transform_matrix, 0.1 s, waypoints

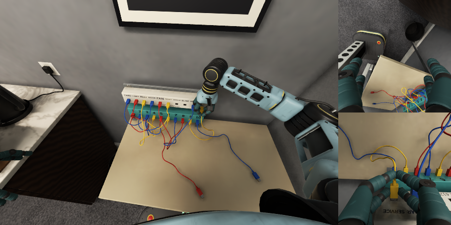R 485 -234 980, 1 0 -100, 25 97 0, 0, tips 19 -4 130, 19 9 131, -19 12 131, -19 -15 131. L 302 440 1021, 5 -26 -96, 99 16 1, 112, tips 19 66 131, 19 -66 131, -19 -66 131, -19 66 131. Base. Camera 126 -11 1446, 63 -11 -77, -17 -99 0
right matrix: -0.969 0.246 0.011 0.485 0.246 0.969 -0.002 -0.234 -0.012 0.001 -1.000 0.980; gripper: 0.000; thumb: 0.019 -0.004 0.130; index: 0.019 0.009 0.131; middle: -0.019 0.012 0.131; ring: -0.019 -0.015 0.131
left matrix: -0.157 0.986 0.050 0.302 0.951 0.165 -0.262 0.440 -0.266 0.006 -0.964 1.021; gripper: 0.112; thumb: 0.019 0.066 0.131; index: 0.019 -0.066 0.131; middle: -0.019 -0.066 0.131; ring: -0.019 0.066 0.131
base: 0.000 0.000 0.000

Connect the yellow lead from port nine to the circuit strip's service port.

right matrix: -0.967 0.254 0.018 0.494 0.254 0.967 -0.005 -0.236 -0.019 0.000 -1.000 0.979; thumb: 0.019 -0.001 0.129; index: 0.019 0.003 0.128; middle: -0.019 -0.002 0.124; ring: -0.019 0.000 0.125
left matrix: -0.157 0.986 0.049 0.303 0.951 0.165 -0.261 0.439 -0.266 0.005 -0.964 1.021
